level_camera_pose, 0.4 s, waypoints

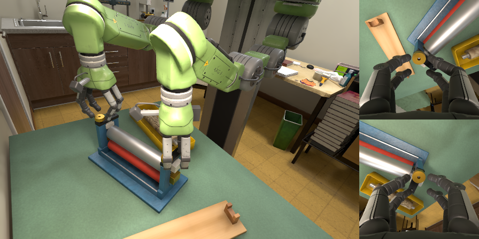R -197 317 489, 1 100 7, -98 0 19, 34, tips 18 -25 147, 18 25 146, -18 25 147, -18 -25 147. L 23 319 329, 7 100 1, -9 0 100, 33, tips 19 25 146, 18 -25 147, -18 -25 147, -18 25 146. Base. Camera 1336, 6 54 84, 99 -11 0
R451579372501600507402500519034t500500500i500500500m500500500r500500500 L506580332507600501491500600033t500500500i500500500m500500500r500500500 B500500500

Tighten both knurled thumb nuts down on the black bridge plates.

R451579372502600507403500524022t500505500i500494500m500495500r500505500 L506580332507600500497500600023t500495500i500505500m500505500r500495500
